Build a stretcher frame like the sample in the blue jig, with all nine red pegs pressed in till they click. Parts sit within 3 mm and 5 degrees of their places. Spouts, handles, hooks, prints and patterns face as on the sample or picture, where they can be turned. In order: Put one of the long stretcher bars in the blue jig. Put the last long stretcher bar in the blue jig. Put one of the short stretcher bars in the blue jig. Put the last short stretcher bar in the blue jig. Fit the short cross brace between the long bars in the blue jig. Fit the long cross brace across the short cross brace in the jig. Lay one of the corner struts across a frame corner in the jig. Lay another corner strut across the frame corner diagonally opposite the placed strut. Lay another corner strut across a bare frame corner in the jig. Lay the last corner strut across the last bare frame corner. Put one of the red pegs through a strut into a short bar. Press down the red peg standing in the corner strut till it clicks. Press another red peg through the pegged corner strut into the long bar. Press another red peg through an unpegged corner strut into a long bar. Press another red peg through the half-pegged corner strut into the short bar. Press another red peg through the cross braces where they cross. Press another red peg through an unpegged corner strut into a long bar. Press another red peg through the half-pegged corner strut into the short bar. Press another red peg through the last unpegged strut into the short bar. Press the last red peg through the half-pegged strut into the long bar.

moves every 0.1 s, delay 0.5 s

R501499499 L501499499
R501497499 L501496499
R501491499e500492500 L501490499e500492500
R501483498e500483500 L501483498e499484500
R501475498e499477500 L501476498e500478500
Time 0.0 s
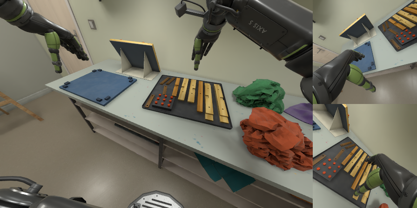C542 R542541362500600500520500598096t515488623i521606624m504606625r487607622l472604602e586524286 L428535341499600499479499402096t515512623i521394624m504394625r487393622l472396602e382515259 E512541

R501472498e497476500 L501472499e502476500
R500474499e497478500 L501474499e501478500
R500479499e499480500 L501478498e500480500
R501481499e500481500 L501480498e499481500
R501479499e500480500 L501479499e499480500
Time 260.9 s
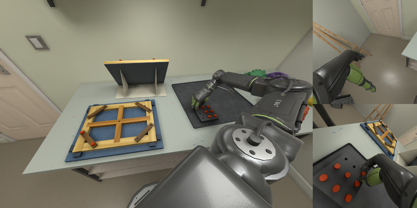C545 R569627366500600500408500460012t515533624i524559626m506560625r490540566l479539559e604554312 L370533212500600499596499471096t515512623i521394624m504394625r487393622l472396602e407524141 E462545

Rt501512497m500495498
R499498500t501510497i499495498r500500497l501500497
R499493500m500494498r500500497l501500497
R499487500t501510497
R493478500r500500497l500500498
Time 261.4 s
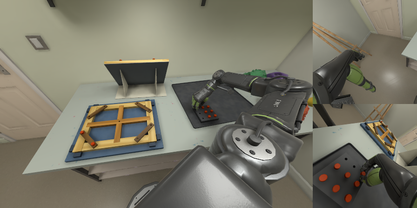C545 R569627366500600500408500460009t515534624i524556625m506559625r490540566l479539559e604555312 L370533212500600499596499471096t515512623i521394624m504394625r487393622l472396602e407524141 E462545

R484472501m500494497l500500498
R469473503t501511497r500501497l500500498
R455478504i498495498l500501498
R447485505r500501498
R445491505t501512496r500501498l500501499
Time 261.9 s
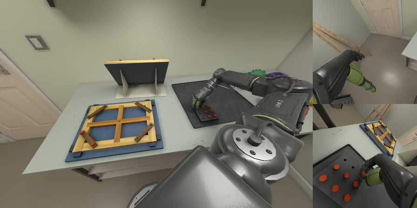C545 R569624366500600500408500460007t515535624i524556625m506559626r490540561l479539555e605554311 L370533212500600499596499471096t515512623i521394624m504394625r487393622l472396602e407524141 E462545

R444496505i499494498l500501499
R444498505r499501499
R444499504r499501499l500501499e476499523
R445500504e473498524
R445499505e471498524
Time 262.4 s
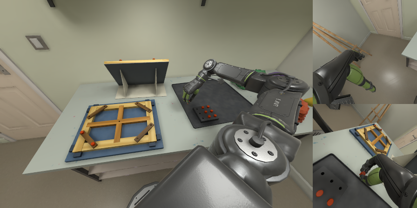C545 R548613368500600500408500460008t515535624i524556625m506558625r490541558l479540552e602554315 L370533212500600499596499471096t515512623i521394624m504394625r487393622l472396602e407523141 E462545

R445499505t501513496m499493497e468499523
R445499504
R445499504
R445500504i498493498m500492497
R446500504
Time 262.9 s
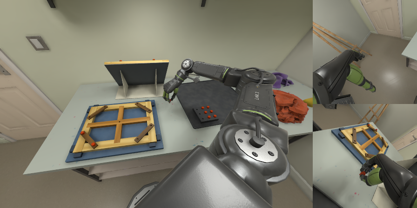C545 R519613370500600499408500460007t516535624i524556625m507559625r490543556l478542551e590555327 L370534212500600499596499471096t515512623i521394624m504394625r487393622l472396602e407524141 E462545

R450500504e458499514
R456500503
R465500502
R474501502
R483502502
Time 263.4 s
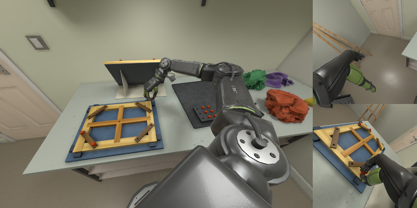C545 R489612373500600499408500460007t516535624i524556625m506559625r490543556l478542551e570555339 L370533212501600499596499471096t515512623i521394624m504394625r487393622l472396602e407524141 E462545

R490503500
R496503500501500501500
R499503500
hold
hold
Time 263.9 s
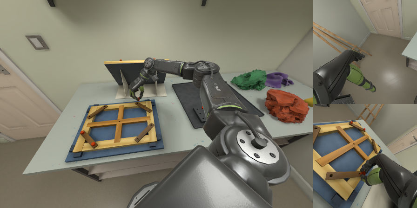C545 R470613374500600499408500460007t516535624i524556626m506558625r490543556l478542551e551555344 L370533212501600499596499471096t515512623i521394624m504394625r487393622l472396602e408524141 E462545

hold
hold
R502499499
R503499499
hold
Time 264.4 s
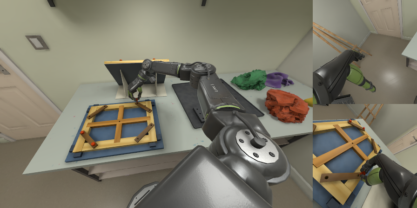C545 R467615375500600500408500460007t516535624i524556626m506558625r490543556l478542551e548556344 L370533212501600499596499471096t515512623i521394624m504394625r487393622l472396602e407524141 E462545

hold
hold
hold
hold
R501498499
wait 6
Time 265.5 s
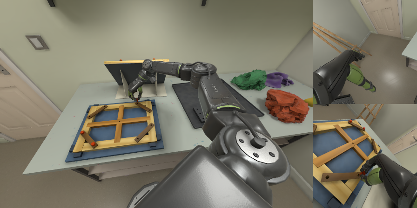C545 R468615374500600500408500460007t516535624i524556626m506558625r490543556l478542551e549556344 L370533212501600499596499471096t515512623i521394624m504394625r487393622l472396602e407524141 E462545

R501504500t501519493i498491496m499489494
R500509499t501521492i498490496
R500511499
R500510500
R501506500
hold
R501500499
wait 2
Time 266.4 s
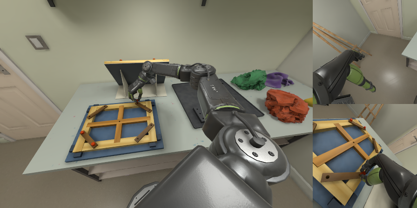C545 R468618374500600500408500460005t516536624i524555625m505558625r490543556l478542551e548558344 L370533212501600499596499471096t515512623i521394624m504394625r487393622l472396602e407524141 E462545

R500500500
R500500501
R500503501
R501506500
R501510500
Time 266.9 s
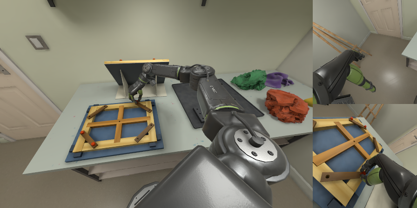C545 R468619374500600500408500460005t516536624i524555625m505558625r490543556l478542551e548559344 L370533212501600499596499471096t515512623i521394624m504394625r487393622l472396602e407524141 E462545

R502512500
R503513500e497501501
R503516500e498503500
hold
R503512500
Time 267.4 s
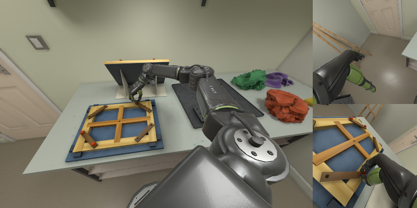C545 R468620375499600500408500460005t516536624i524555625m505558625r490543556l478542551e548559344 L370533212501600499596499471096t515512623i521394624m504394625r487393622l472396602e407524141 E462545

hold
hold
R502509500t501511496i498495498m501495498
R502505500t499500500i500499500m500499500
R502503500t500498500i500502500m500502500
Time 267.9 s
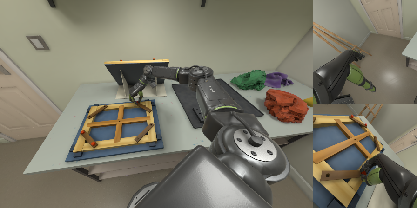C545 R468623376499600501408499460005t516536624i524555625m505558624r490543556l478542551e547560345 L370533212501600500596499471096t515512623i521394624m504394625r487393622l472396602e407524141 E462545

R502500501t500496500i500504500m499504500
R502494500t500495500i500509500m500506500r500499502l500499501
R504487500i500510500m501506500r501497503l501497503
R513481499500501500500m501503500r500498506l501498505
R526480498500502500500i500502500m501500500r500499504
R541486497500504500500r500500503l500500502
R552492496500505500500r500500502l500501503
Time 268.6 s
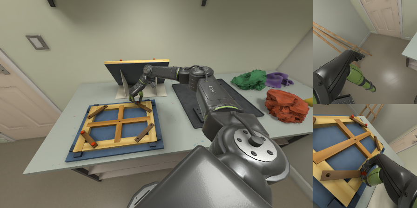C545 R468623375500600500408500460010t515534624i524556625m505561625r490543556l478542551e548560344 L370533212501600499596499471096t515512623i521394624m504394625r487393622l472396602e407524141 E462545

R558497496500506500500r500500502e552493484
R559498496500506500500r500500502
R558499496499506500500r500500502l500500501
R557499496499506500500r500500502
R557500496499505499500r500500502l500499501
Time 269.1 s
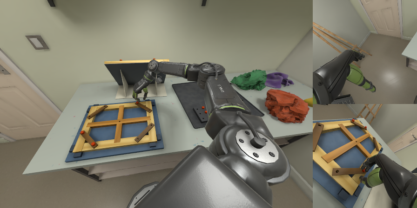C545 R478615374500600500407500463020t515530624i524565625m506565625r490540562l478539556e559556342 L370533212501600499596499471096t515512623i521394624m504394625r487393622l472396602e408524141 E462545

R557500496500505499500
R557499496500506500500l501500501
R557499496500506500500
R557499496500506500500l501500500
R557499496499506499500
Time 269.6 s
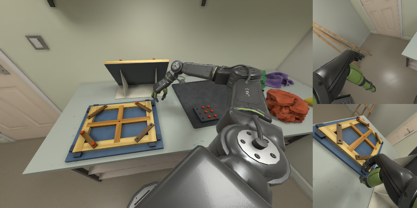C545 R509614372499600500404499474020t515529624i524565625m506565625r490540565l478540558e584555331 L370533212501600499596499471096t515512623i521394624m504394625r487393622l472396602e407524141 E462545

R557499497499506499500
R556501497500505500500
R552505496500505500500e513501480
R547508496500505499500e510503483 Le500500500
R537510498500504499500
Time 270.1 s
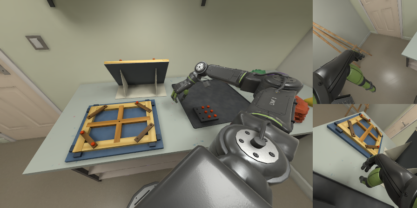C545 R539614370499600501401499484020t515529624i524565625m506565625r490540566l479539559e602554315 L370533212501600499596499471096t515512623i521394624m504394625r487393622l472396602e407524141 E462545

R528510499500503500500
R520510499
R513506499500501499500
R508504499
R505502500
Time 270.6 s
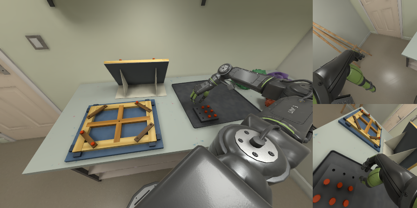C545 R568616369500600500400500494020t515529624i524565625m506565625r490540566l479539559e610554303 L370532212500600500596499471096t515512623i521394624m504394625r487393622l472396602e407523141 E462545

hold
hold
hold
R499499500500501500500
hold
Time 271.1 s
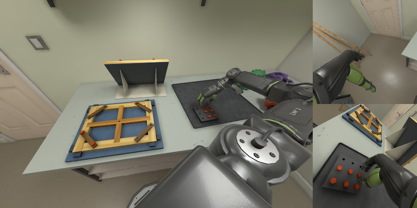C545 R579621368500600500400500497020t515529624i524565625m506565625r490540566l479539559e611554301 L370533212500600499596499471096t515512623i521394624m504394625r487393622l472396602e407524141 E462545

hold
hold
hold
hold
hold
R497500501
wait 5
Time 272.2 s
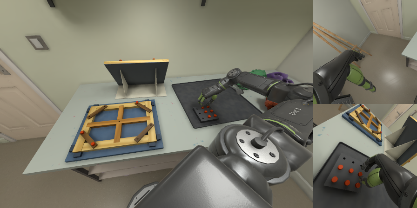C545 R579621368500600500400500498020t515529624i524565625m506565625r490540566l479539559e611554301 L370533212500600499596499471096t515512623i521394624m504394625r487393622l472396602e407524141 E462545

hold
R499502500
R499506500
R499510500
R499512500
R499510500
R499506500t500504500i499496500m500496500
R499502500
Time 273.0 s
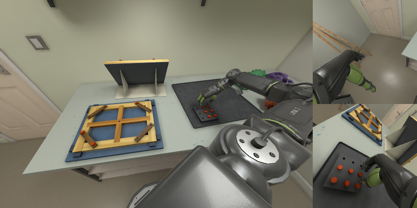C545 R579622368500600500400500498020t515529624i524565625m506565625r490540566l479539559e611555301 L370533212500600499596499471096t515512623i521394624m504394625r487393622l472396602e407524141 E462545

R499501500i500496500
Rt500503500i500496500m500496500
Rt500503500i500496500
Rt500503500i500496500m500496500
Rt500499500i500496500m500502500
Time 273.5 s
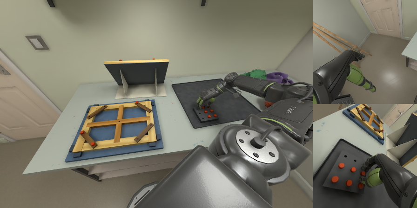C545 R579627368500600500400500498017t515531624i524563625m506563625r490540566l479539559e610555303 L370533212500600499596499471096t515512623i521394624m504394625r487393622l472396602e407524141 E462545

Rt500503499i500499500m500499500
Rt500509498i499498499m500497499r500500498l500500499
R500499500r500500497l500500497
R500494500t501509497i499497498m500496498
R498487500t501509497i499496498m500495498r500500497l501500497
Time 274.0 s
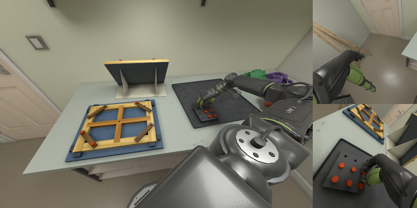C545 R579627368500600500400500498010t515533625i524558625m506559625r490540566l479539559e610555303 L370533212500600499596499471096t515512623i521394624m504394625r487393622l472396602e407524141 E462545

R492478500r500500497
R484472499l501501498
R468473497500501500500r500500497l500500498
R454478496499502500500
R447485496500502500500r500501497l500500498
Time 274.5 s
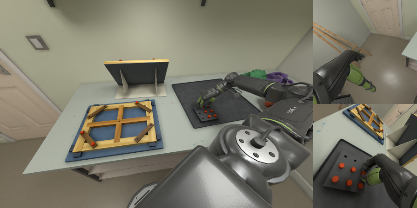C545 R579626368500600500400500499008t515535624i523558625m506560625r490540563l479539557e610555302 L370533212500600499596499471096t515512623i521394624m504394625r487393622l472396602e407524141 E462545

R444491495500502500500
R444495495500502500500
R444498495500503500500r500501498l500501499
R444499495
R444499494500502501500
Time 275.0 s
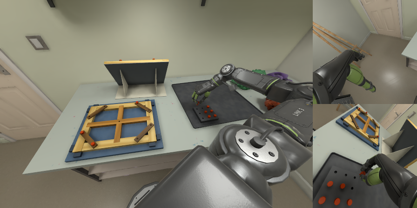C545 R564614367500600500400500500008t516536624i523558625m506560625r490540559l479539554e611554301 L370533212500600499596499471096t515512623i521394624m504394625r487393622l472396602e407524141 E462545

R444500494500503501500r499501499l500501499
R444500495
R444499495500502500500
R445499495500503500500
R449500494m500494497r500501500e473501526
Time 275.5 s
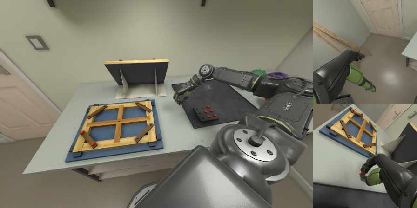C545 R534612364501600500400501504008t516536624i523558625m506560625r490541557l479541552e607553308 L370533212500600499596499471096t515512623i521394624m504394625r487393622l472396602e407524141 E462545

R455500495501502501500e474499523
R464500497t500509497e478499518
R473501497e481500514
R482502498500501500500
R488503499t500510497
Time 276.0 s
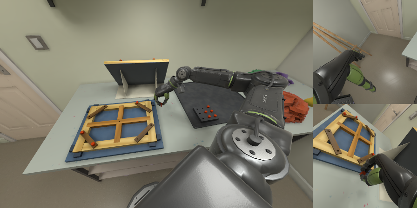C545 R505612360501600499400501509008t516536624i523558625m506560625r490542556l478542551e595555322 L370533212500600499596499471096t515512623i521394624m504394625r487393622l472396602e407524141 E462545

R494504499
R499504500
hold
R501500500t500511497i499495499
Rm499493497
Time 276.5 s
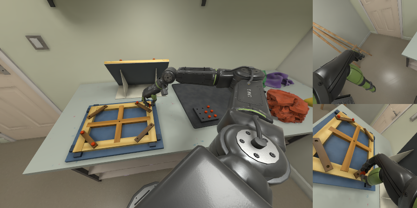C545 R489613359500600500401500511008t516535624i523557625m506559625r490543556l478542551e584555332 L370533212501600499596499471096t515512623i521394624m504394625r487393622l472396602e407524141 E462545

Rt500511496
hold
hold
hold
R501499500
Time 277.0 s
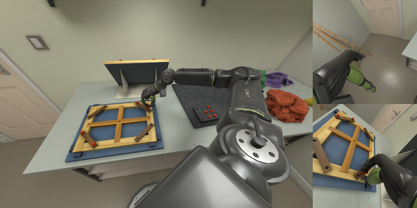C545 R489615359500600500401500511008t516535624i523557625m506559625r490543556l478542551e583555332 L370533212501600499596499471096t515512623i521394624m504394625r487393622l472396602e407524141 E462545

hold
hold
hold
hold
hold
hold
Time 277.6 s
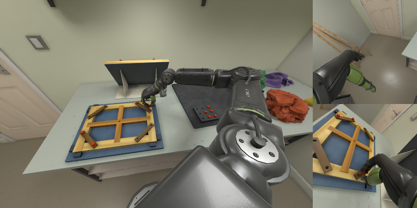C545 R489615359500600500401500511007t515536624i523557625m505559625r490543556l478542551e583555332 L370533212501600499596499471096t515512623i521394624m504394625r487393622l472396602e407524141 E462545

R500505499t501517494i499492497m500491496
R500510498t501518493m500490495
R500512498t501519493i498491496m500489495
R500511499i498492497
R501507500
hold
Rt501519493i498491497
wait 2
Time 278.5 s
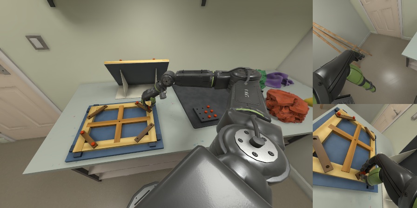C545 R489618358500600500401500511006t516536624i524556625m506559625r490543556l478542551e582556332 L370533212501600499596499471096t515512623i521394624m504394625r487393622l472396602e407524141 E462545

R501504500
R501507500
R501510500
R502511500
R503512500
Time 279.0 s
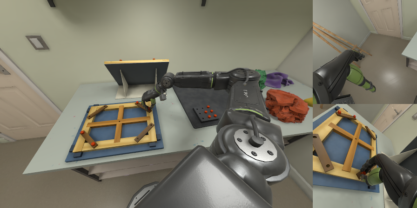C545 R489620358500600500401500511006t515536624i523556625m506559625r490543556l478542551e582557333 L370533212501600499596499471096t515512623i521394624m504394625r487393622l472396602e407524141 E462545

R503515500
R503513500
Rt502521492m500490496
hold
hold
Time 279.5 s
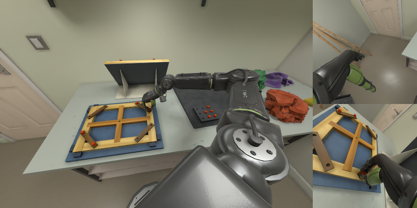C545 R489622359499600500401499511006t515536624i523556625m506559625r490543556l478542551e582557333 L370533212501600500596499471096t515512623i521394624m504394625r487393622l472396602e407524141 E462545

R503508500t501511496i499496498m500495498
R503505500t499500500i500499500m500499500
R502503500t500498500i500502500m500502500
R502500500t500496500i500504500m500504500
R502495500t500496500
R503489500
R510482500i500501500m500501500
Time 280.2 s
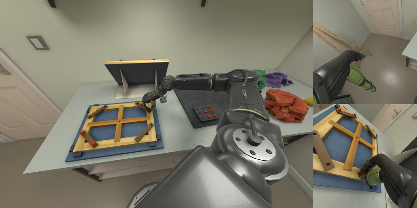C545 R489623359499600501401499511006t515536624i523556625m506559625r490543556l478542551e582558333 L370533212501600500596499471096t515512623i521394624m504394625r487393622l472396602e407524141 E462545

R521480500500501500500m500499500
R536485500500502500500t500499500i500503500r500498503l500499501
R548492499500502500500m500499500r500498506l501498505
R554496500500502500500m500501500r500498506l500499504
R555498500499502500500t500499500r500500503l500499503
